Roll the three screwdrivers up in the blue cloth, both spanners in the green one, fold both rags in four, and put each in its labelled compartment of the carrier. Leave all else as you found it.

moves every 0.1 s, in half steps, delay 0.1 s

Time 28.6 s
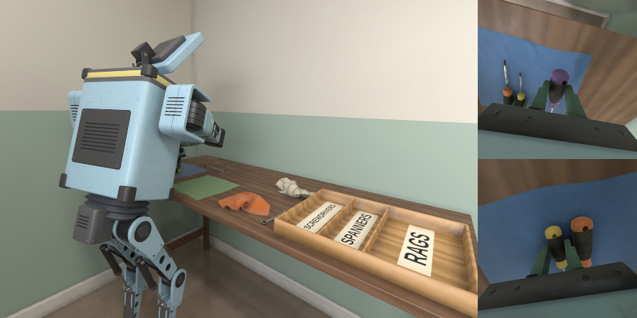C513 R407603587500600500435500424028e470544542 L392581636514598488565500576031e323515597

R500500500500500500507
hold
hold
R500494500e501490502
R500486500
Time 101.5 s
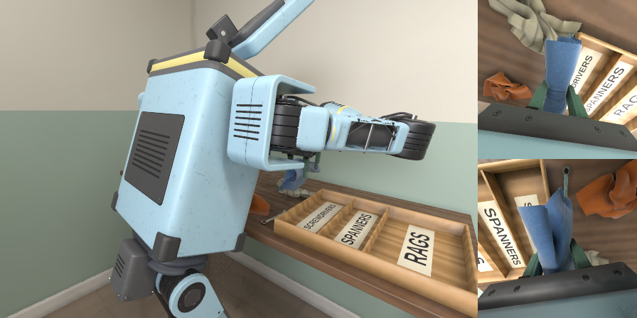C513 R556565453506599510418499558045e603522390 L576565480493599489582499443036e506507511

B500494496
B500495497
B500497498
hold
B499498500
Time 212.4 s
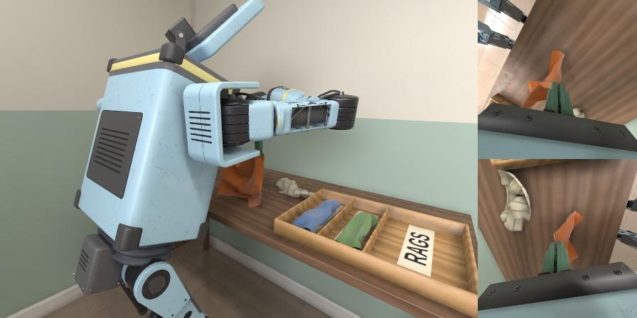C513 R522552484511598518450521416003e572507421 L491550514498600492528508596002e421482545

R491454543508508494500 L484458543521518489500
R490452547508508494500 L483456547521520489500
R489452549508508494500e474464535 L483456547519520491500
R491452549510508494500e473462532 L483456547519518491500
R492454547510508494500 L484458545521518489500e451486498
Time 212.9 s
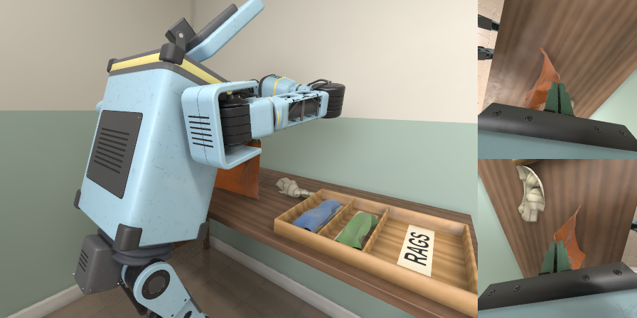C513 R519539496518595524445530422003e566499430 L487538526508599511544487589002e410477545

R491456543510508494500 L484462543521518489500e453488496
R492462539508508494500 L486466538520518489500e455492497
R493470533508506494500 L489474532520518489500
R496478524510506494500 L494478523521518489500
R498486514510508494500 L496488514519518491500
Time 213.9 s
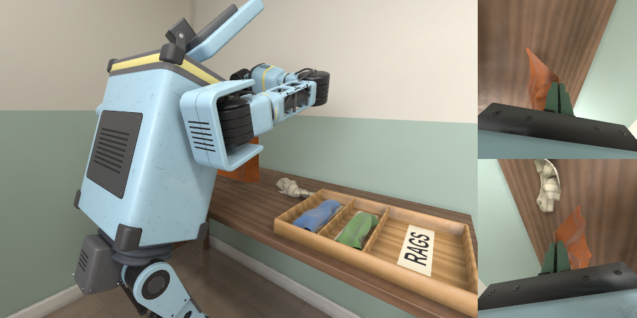C513 R516528508528591532441543432003e557490438 L482528538528591532559457568002e394476544

hold
hold
hold
hold
hold
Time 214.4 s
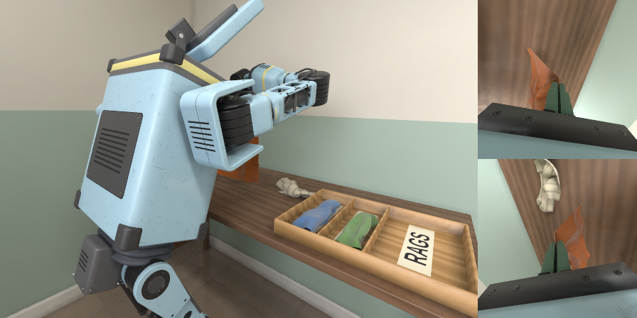C513 R516528508528591532441542431003e557490438 L482528537528591532559458568002e394476544

hold
hold
hold
hold
hold
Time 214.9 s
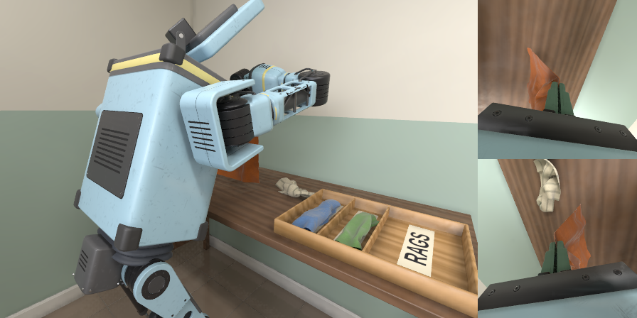C513 R516528508528591532441542431003e557490438 L482528537528591532559458568002e394476544

R499506481495500503500 L486506492497500503500
R496512462492500506500 L472512482492500506500
R495514455492500508500 L468514479490500508500
R496514460492500508500 L470514482490500508500
R496512466490500508500 L475512485492500508500
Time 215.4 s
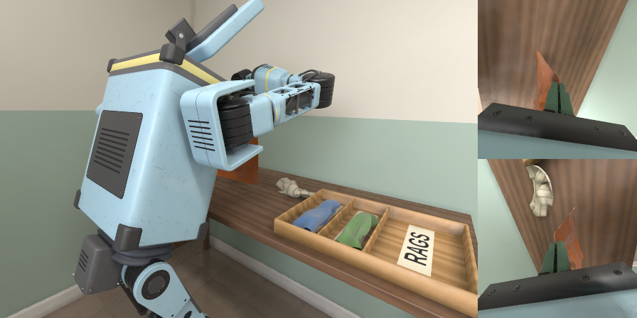C513 R516530500523593528439536429003e560491436 L477530534524593527561464571002e391477544

R497510470490500508500 L478508488492500508500
R496508476490500508500 L482508489492500508500
R497506481490500508500 L486506490492500508500e499496498
R499504487492502508500 L491504494489500510500
R500502492492502508500 L495502497492500508500
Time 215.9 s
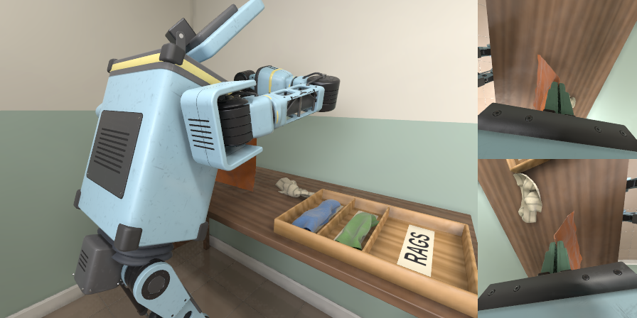C513 R515533494516597519437525427003e562494433 L472532531516597519563475573002e389478545

R501502496495500505500 L498502499495500505500
R500500500
hold
hold
hold
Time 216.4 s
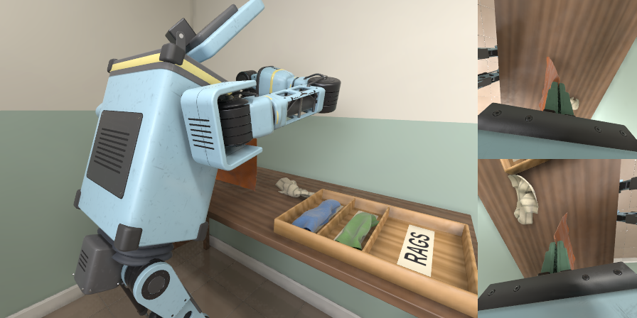C513 R515533493514598516436521426003e563495433 L471533531513598516564479574002e390478545

hold
hold
hold
hold
hold
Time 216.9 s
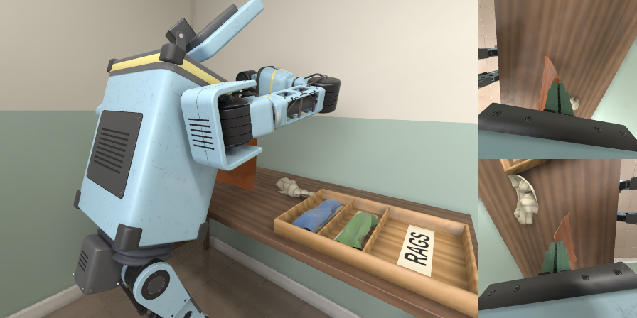C513 R515533493514598516436521426003e563495433 L471533531514598516564479574002e390478545

hold
hold
hold
hold
hold
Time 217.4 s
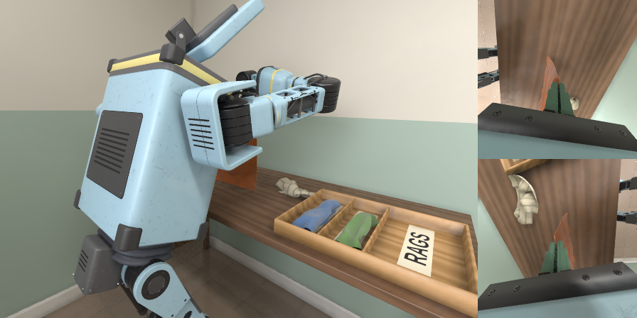C513 R515533493514598516436521426003e563495433 L471533531514598516564479574002e390478545

hold
hold
hold
hold
hold
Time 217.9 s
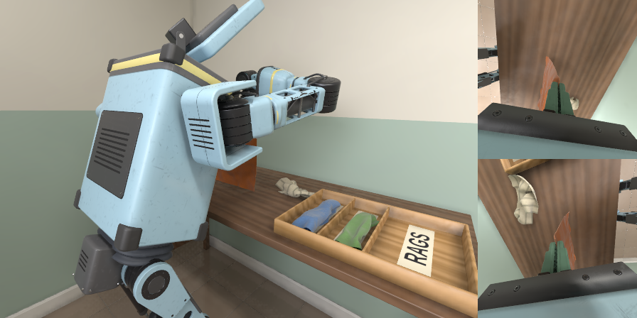C513 R515533493514598516436521426003e563495433 L471533531514598516564479574002e390478545

hold
hold
R499530502498500501500 L498518501499500502500
R499558504497500503500 L497536505497500503500
R500566506497500503500 L500542508
R504554509497500503500 L502538509497502503500
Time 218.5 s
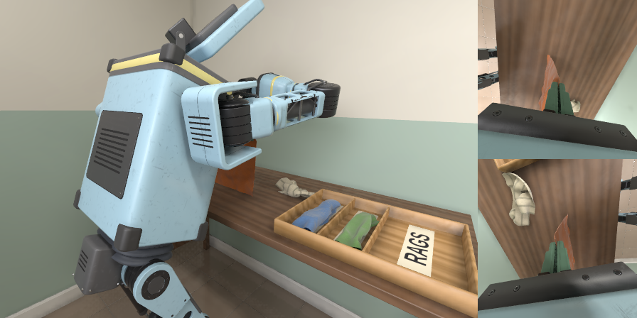C513 R515541494512598515436519426003e563499434 L471538532512598515564481574002e390480546

R506546510 L505536512
R511538515e499514502 L511532515498500499500
R515534521 L515530521
R520530526 L520530526500500500500
R522532526 L522532528
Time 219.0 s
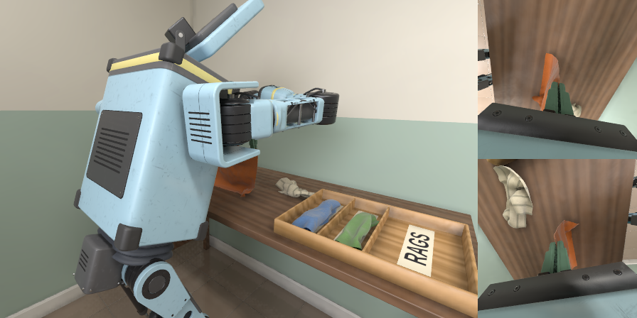C513 R518552498511598513436517425003e564505434 L474547536511598513565483574002e393484548

R524530527 L522530526e517508505
R524532527501500498500 L524532527502500499500
R523538529503500497500 L524538527
R527542532 L527542532503500497500
R528546534503500497500 L530546535503500497500
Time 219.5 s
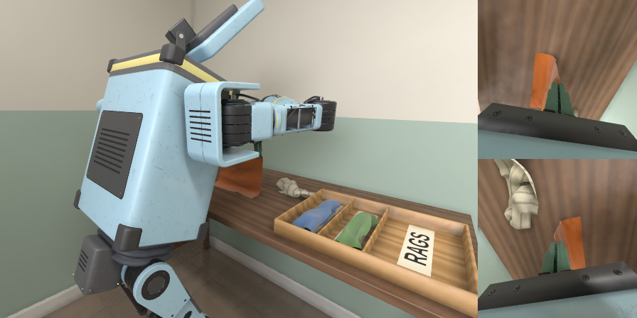C513 R524562506512598514436519426003e563511436 L480556544512598514564482574002e399488550

R530548535 L530548535503500497500
R530546535505500497500 L530548535503500497500
R531546533e494518507 L529546532503500497500e528518503
R527542532503500497500 L527542532503500497500
R523538529503500497500 L524536527505500497500
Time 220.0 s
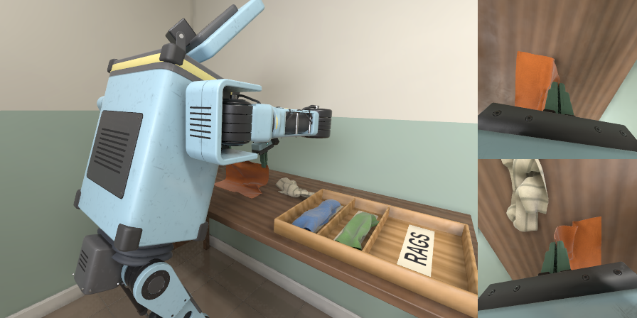C513 R533574515515598517436522426003e562517438 L489569553515597517564478574002e406495551

R519532523505500497500 L519534523
R514520516 L514522516503500497500
R508514508502500499500 L508514508503500497500
R503506503 L503506505
hold
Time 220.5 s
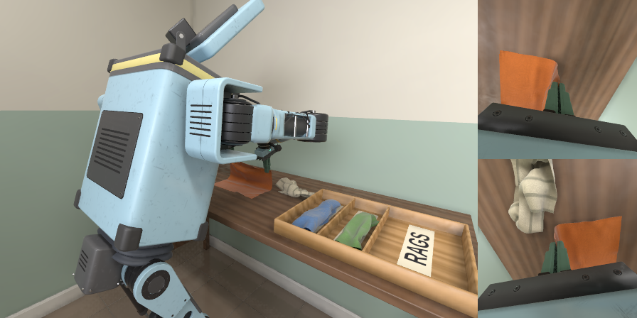C513 R537581520517597519437526427003e560521440 L493576558517597520563474573002e410499552

hold
R500500500
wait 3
R492502492505500495500 L488506489507500496500
R484504481511500490500 L479510476513500489500
R479506476513500489500 L476512473514500485500
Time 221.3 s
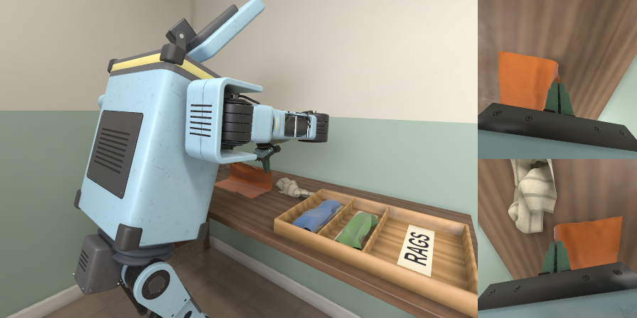C513 R536582519519596522438529427003e560521440 L491577557519595523562470572002e409499552

R479508478513500489500 L476514473514502487500e475504502
R481512478513500489500 L478516474514502487500e479504501
R483512479513500489500 L479518476516500488500
R481516477511500490500 L477522475513500489500
R477520475510500492500 L477526475513500489500
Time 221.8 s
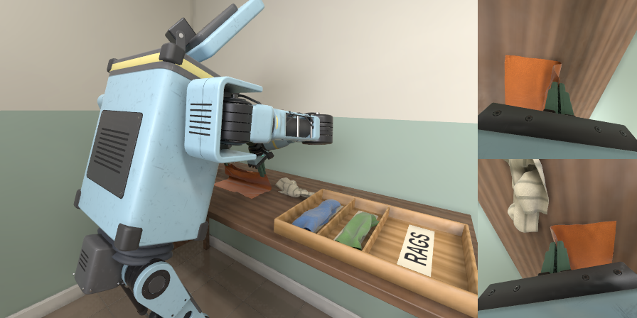C513 R530584513529590534442545432003e563522436 L485581550531588536558453566002e402500553

R476524473510500492500 L477528475513500489500
R476526473511500490500e498514501 L477532475511500488500
R478526474511500490500 L479532476511500488500
R479524476509500490500 L481528478513500489500
R484518481509500490500 L485522486513500489500e487546501
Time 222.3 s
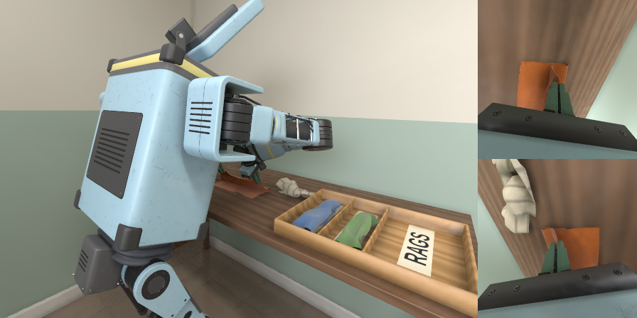C513 R524591506536583542446556437003e563527435 L479590543539580545553440560002e399510554

R490512489508500492500 L492516492511500490500e488544499
R495508495505500495500 L497506495506500493500
hold
L500500500
hold
hold
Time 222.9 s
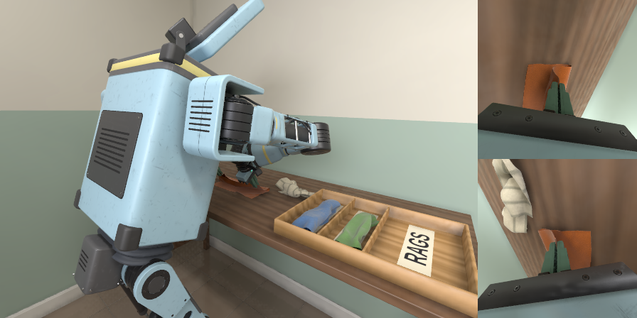C513 R522594503540579546449561440003e561530436 L478592541544574550549433556002e397517554

hold
hold
R499502498 L492512492505500497500
R497504495 L484524483507500496500
R495506495 L482528481506500493500e493544496
R497504495 L486524484506498493500e485550494
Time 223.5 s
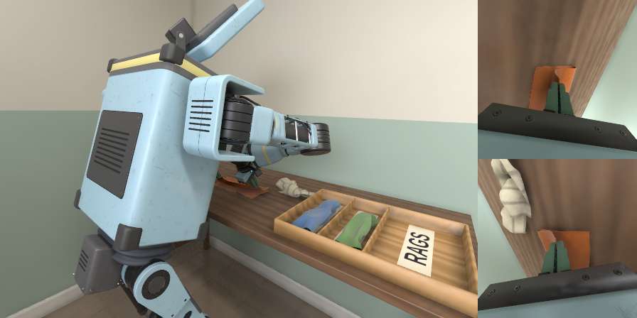C513 R522594503540579546449561440003e561530436 L475596539546572553548430554002e397520553

R497504495 L487520488508498494500
R497502497502500501510 L492512492508500494510
R497504495500500500508 L495508495505500497506
R499500498500500500518 L499502498501500498506
hold
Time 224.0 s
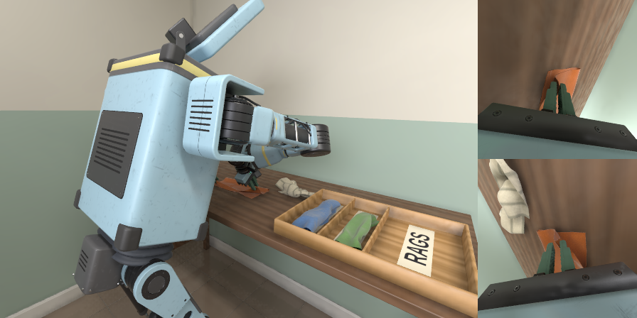C513 R521595502540579547449562440011e561531436 L473600536548567557544426550006e395529552

R498500499 L498500499
hold
R501500498500500500511 L500500500500500500505
hold
R500500500500500500510 L500500500500500500505
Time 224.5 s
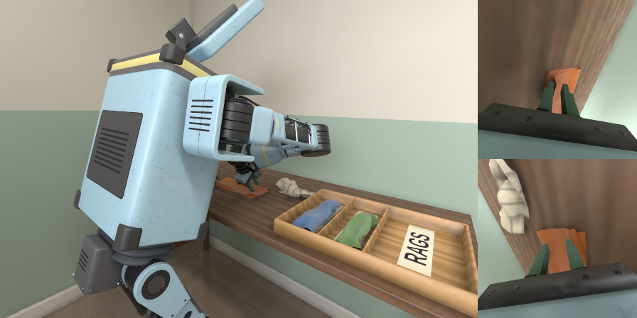C513 R521595502540579547449562440032e561531436 L473600536549567556543426551015e395529552

R498500499
R497500497 L499500498
R492500492 L495500495499500502500
R489500487 L490498489497500503500
R484502481 L486498484497500503500
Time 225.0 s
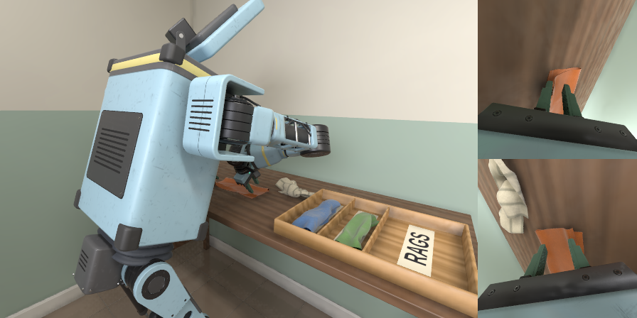C513 R520595500540579547449562440042e561532436 L472600535548568556544426551020e395529552

R479502476 L482498481497500503503
R478502474 L481498478497500503500
R477500475 L483496479497500503500
R482500481e494502507 L486498484495500503500
R489500487e496498507 L490500489
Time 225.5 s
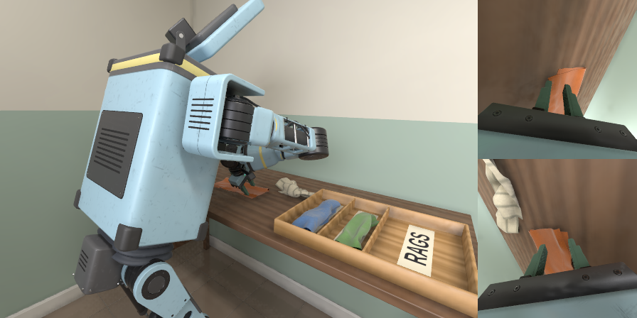C513 R514595494540579547449562440042e560534436 L467599530546571553547429553023e393530552

R496500493 L495500495498500501500
R499502498
hold
hold
R507488496495500503500 L501490504493494502503
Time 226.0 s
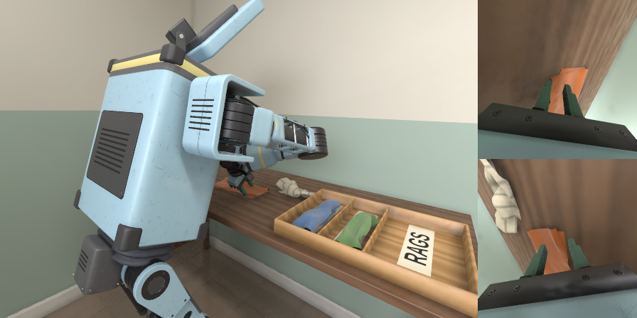C513 R513595493540579547449562440042e560534437 L466599529545572552547431555023e392530552

R513476491492500506500 L500478506484488504504e495470505
R517472490492500508500 L502474509480486505500e491462504
R518474488492500508500 L502476509478486505500e487468503
R518474488492500508500 L502478509478486505500e487472503
R520476487492500508500 L502482509480486505503
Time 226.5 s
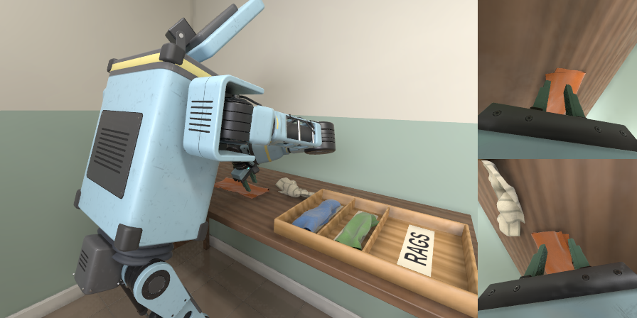C513 R517589490535584541445554436042e564529433 L467593531537581545542442570027e391523553

R522474487492502506500 L502484509481486503500
R522478487490502506500 L502492507481486503500
R524478486490500506500 L504496509485480502500
R529478485492500508500 L506500510487474503500
R533480484492500508500 L508502510487474501500
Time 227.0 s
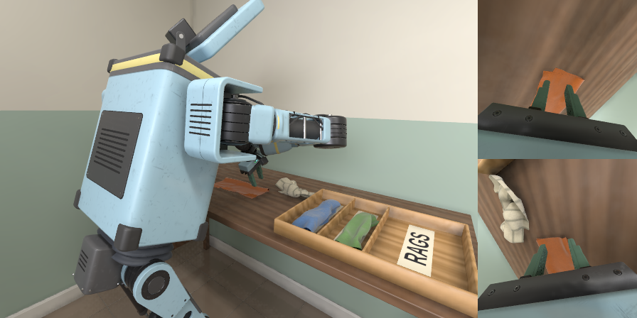C513 R523583486530589534442545432042e569523426 L467590533528589535531456585030e389519553

R538480483492500506500 L508504510489474501500
R542478482492500506500 L507506512489472501500
R544478481492500506500 L509506513489472501500
R549478480492500506500 L509506513489472501500e518498501
R551480478492500506500 L509506513489472501500
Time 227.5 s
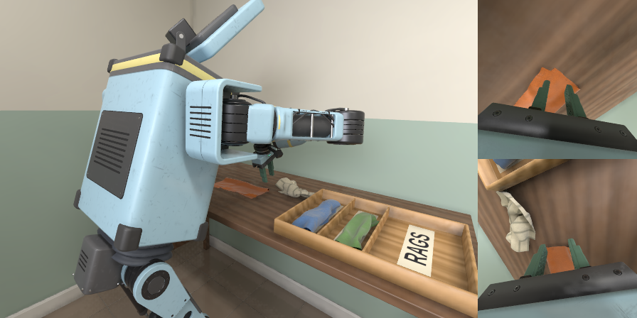C513 R534577481524593527439536429042e575519413 L470591536519593531508467594030e393520553

R551480478492500508500 L511506513490472499500
R551480480492500508500 L511508513489472501503
R553478481492500506500 L509506515487472501500
R553480481492500506500e507480458 L509506515487472501500
R553482481492500506500 L509508513489472501500
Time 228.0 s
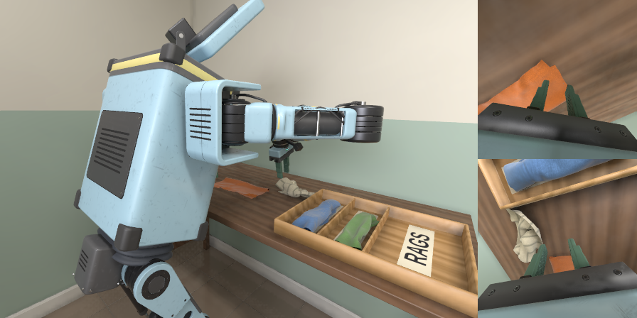C513 R548571475517597520437526427042e578514399 L472593540510596525482477596033e397521553

R553482481492500506503 L511508513490474499500
R551482480492500506500 L509506513490474499500
R546484481492500506500 L507506512489472501500e513500499
R543486484490500506500 L508508510489472501500e513500499
R541488486490502506500 L510506511489472501500
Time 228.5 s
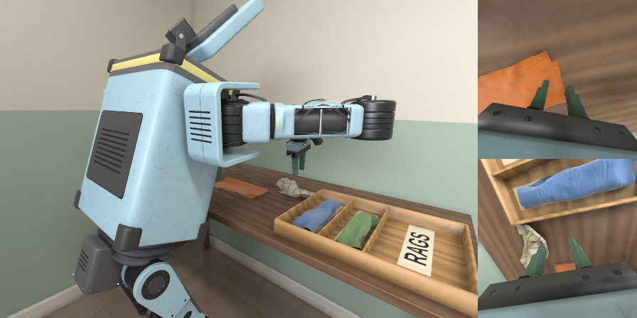C513 R562566470510599513436516425045e579511390 L475595543504599517457487589033e400522553

R537490487492502506500 L508506508487472501500
R534490488492500506500 L506504508489472501503
R528492489492500506500 L504504507489472501500
R520494493492500508500 L503504505490474499500
R516496496492500506500 L503504505490474499500
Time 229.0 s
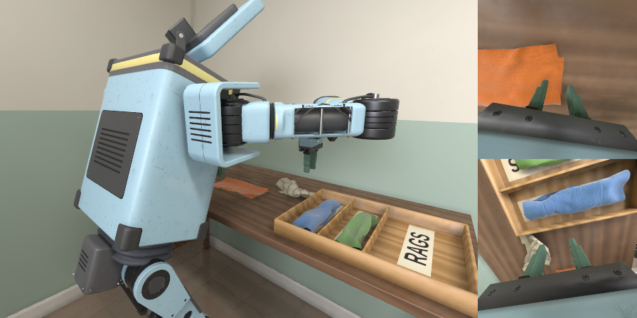C513 R571563467504600505435506425045e579510388 L477596546500600506435496576036e402524553

R509496498492500506500 L501502502489474501500
L500500500494484500500
L500500500498494499500
hold
hold
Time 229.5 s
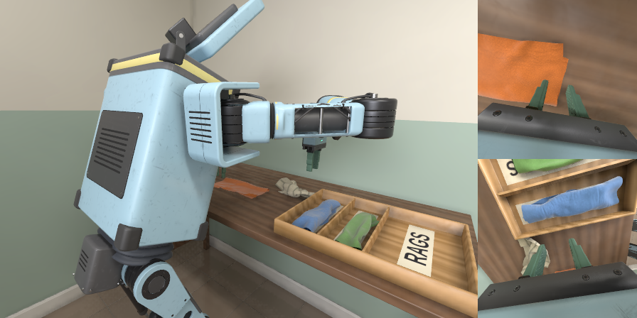C513 R572563466500600500435500424045e579510389 L477597546500600500424500565036e402525553

L502516501499500498500
L504532501497500497500
L502532501495502495500
L502524499495502495500e496506499
L500518500
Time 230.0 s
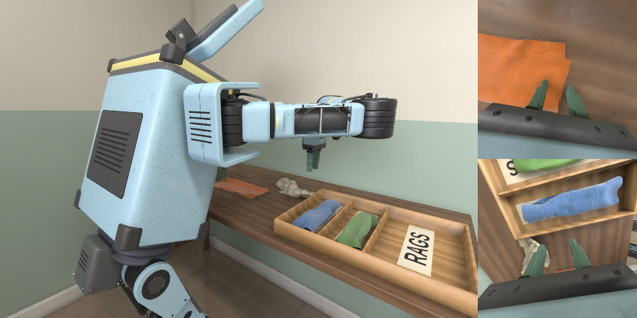C513 R572563466500600500435500424045e579510389 L478602546503600497425504566036e401528553

L500514500
L500512500
hold
L500506500
R502500501
hold
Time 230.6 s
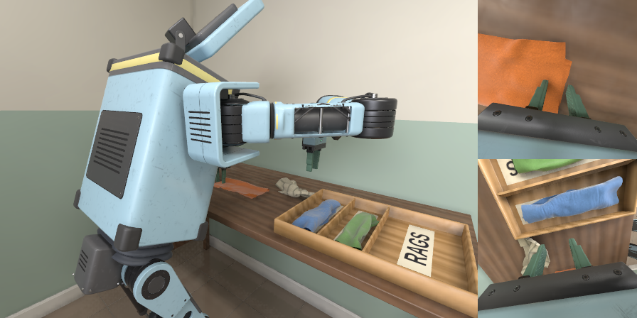C513 R572563466500600500435500424045e579510389 L478605546504600497425505566036e402528552

hold
L502506499500500500494
L505506497500500500488
L505506495
L501506498500500500493
L501506496
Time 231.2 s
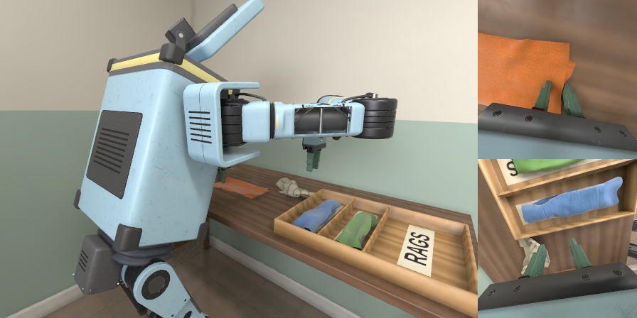C513 R573563466500600500435500424045e579510389 L479604545504600497425505566019e402529552

L501506498501500502493
L501506498
L501506498499498502496
hold
L501508498501500502495
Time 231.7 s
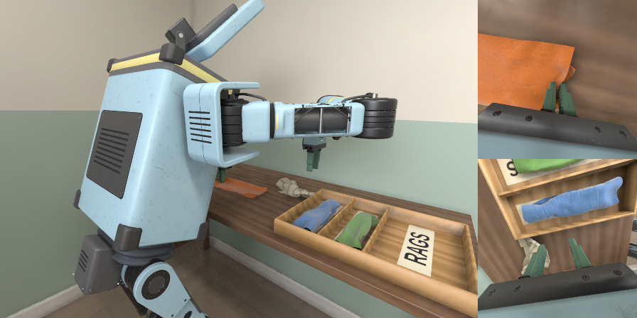C513 R573563466500600500435500424045e579510389 L479604545503600497424504565008e403529552

hold
hold
hold
L498506499
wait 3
L505492495
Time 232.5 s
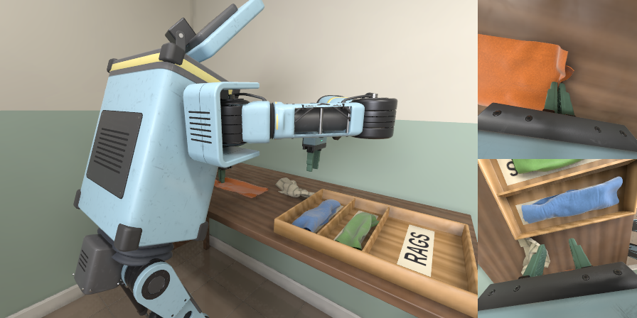C513 R573563466500600500435500424045e579510389 L480604545503600498425503566003e404529552

L511476488
L518464486
L519464484
L521468485
R500502500 L523470483
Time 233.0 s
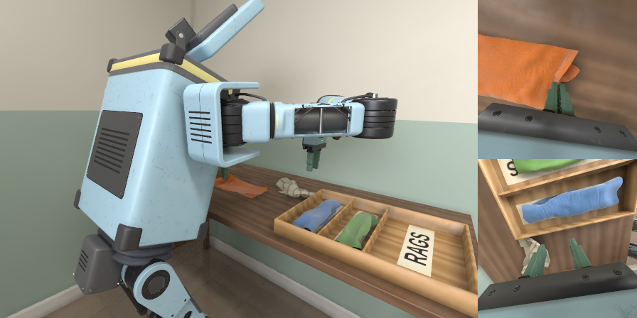C513 R573563466500600500435500424045e579510389 L483597541502600498425503566003e406526553

L528470478
L531470475e535482499
L536468472501500502500
L539468469
L539470469502500501500
